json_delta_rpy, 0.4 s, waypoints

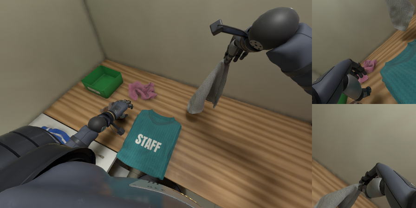R 597 -88 473, 26 0 -97, 97 -1 26, 0, tips 16 38 125, 21 53 126, 5 51 126, -12 46 122, -28 49 109. L 425 311 133, 42 0 -91, -90 16 -41, 35, tips 15 -22 124, 21 -72 126, 4 -72 125, -12 -72 122, -27 -75 109. Base. Head 20 54. Camera 118 25 749, 55 20 -81, 34 -94 0

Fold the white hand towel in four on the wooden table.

{"right": {"position": {"x": -0.1, "y": -0.1, "z": -0.1}, "rotation": {"roll": -0.1, "pitch": 0.5, "yaw": 0.0}, "thumb": {"thumb_x": 4.6, "thumb_y": 40.7, "thumb_z": -23.2}, "index": {"index_x": -2.3, "index_y": -25.5, "index_z": -12.5}, "middle": {"middle_x": 0.2, "middle_y": -11.8, "middle_z": -6.5}, "little": {"little_x": -0.4, "little_y": 0.5, "little_z": 0.0}}, "left": {"position": {"x": -0.1, "y": -0.7, "z": 0.4}, "thumb": {"thumb_x": -0.1, "thumb_y": -0.1, "thumb_z": 0.0}, "index": {"index_x": 0.4, "index_y": -0.3, "index_z": -0.8}, "middle": {"middle_x": 0.0, "middle_y": 0.1, "middle_z": 0.0}, "ring": {"ring_x": 0.0, "ring_y": 0.4, "ring_z": 0.1}, "little": {"little_x": 0.1, "little_y": -0.1, "little_z": 0.0}}, "base": {"forward": 0.0, "left": 0.0, "turn_left": -3.8}, "head": {"pan": 1.0, "tilt": 0.0}}
